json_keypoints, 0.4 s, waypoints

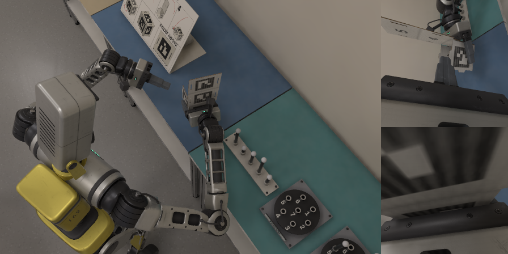R 523 -104 962, 52 75 -42, 81 -58 -4, 92. L 450 -28 1088, 35 -87 -35, -22 29 -93, 0. Camera -45 -550 2265, 32 27 -91, 62 -79 -2
{"right": {"points": [461.0, -193.7, 1012.6, 477.5, -71.6, 964.3, 568.0, -136.8, 959.6]}, "left": {"points": [407.9, 76.2, 1131.0, 447.6, -25.0, 1079.1, 452.0, -30.8, 1097.8]}}

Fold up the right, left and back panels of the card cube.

{"right": {"points": [453.3, -186.2, 932.3, 485.1, -69.3, 879.7, 566.9, -143.8, 879.8]}, "left": {"points": [349.9, 18.3, 1103.9, 409.1, -65.8, 1041.4, 415.2, -72.5, 1059.4]}}
